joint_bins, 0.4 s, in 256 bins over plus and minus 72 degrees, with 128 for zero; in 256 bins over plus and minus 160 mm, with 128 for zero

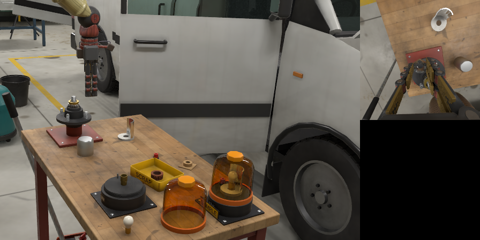R joints -28 13 28 86 0 52 -157, 555 280 180, 2 1 -100, 8 -100 -1, 31. Torso joints 247. Camera 378 -1473 723, 28 89 -35, 96 -27 7

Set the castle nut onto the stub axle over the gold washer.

128 113 131 143 127 125 117 38 128
